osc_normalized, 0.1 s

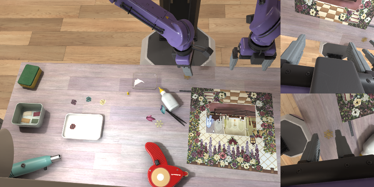R 493 41 68, 5 22 -97, 98 -17 1, 36. L 542 226 178, 0 0 -100, 0 -100 0, 94. Camera 1042 -18 993, -42 -12 -90, -8 99 -10

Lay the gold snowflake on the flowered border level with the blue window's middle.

[0.000, 0.000, 0.000, 0.000, 0.000, 0.000, 0.23, 0.000, 0.000, 0.000, 0.000, 0.000, 0.000, -1.00]
